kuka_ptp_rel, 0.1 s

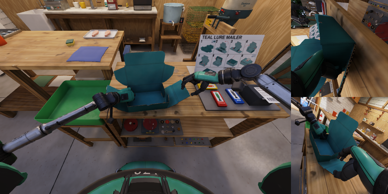R joints 19 67 -16 111 103 -54 -32, 458 -222 134, 5 32 -95, 61 74 28, 41, tips 15 19 124, 24 75 125, 6 75 125, -10 40 66, -21 39 60. L joints 32 50 -55 114 25 -33 -34, 516 106 25, 76 12 -64, -14 99 2, 0, tips 10 -41 122, 20 -53 125, 8 -52 123, -10 -43 56, -22 -42 51. Torso joints 285. Base. Head 0 46. Camera 113 0 495, 64 0 -77, 0 -100 0

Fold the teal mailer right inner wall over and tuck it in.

R: PTP_REL {A1 0.24, A2 -2.14, A3 1.25, A4 -4.25, A5 3.81, A6 -3.44, A7 -7.21}
R: GRIP(40.9)
R: SET_thumb({thumb_x 0.0, thumb_y -1.4, thumb_z 0.0})
